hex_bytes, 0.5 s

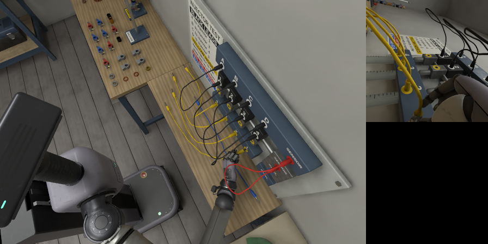R 147 871 209, 58 42 70, -32 -67 67, 9, tips 13 24 105, 13 54 105, 5 37 60, -8 34 54. Base. Camera 1819, -8 92 38, 100 8 0

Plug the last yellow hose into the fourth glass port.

81A7FC7D58055EC7F6E31800800800800800800800800800800800800800800800
